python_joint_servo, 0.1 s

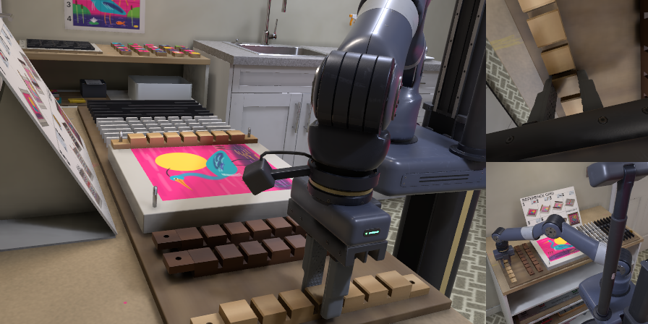R joints -49 71 35 0 74 45, 486 493 30, -1 0 -100, 6 -100 0, 29. Torso joints 534. Base. Camera 740 858 329, -35 -87 -34, -94 34 9
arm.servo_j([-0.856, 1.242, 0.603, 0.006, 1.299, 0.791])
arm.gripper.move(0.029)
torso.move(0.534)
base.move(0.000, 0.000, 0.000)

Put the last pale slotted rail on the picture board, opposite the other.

arm.servo_j([-0.856, 1.221, 0.605, 0.005, 1.318, 0.791])
arm.gripper.move(0.001)
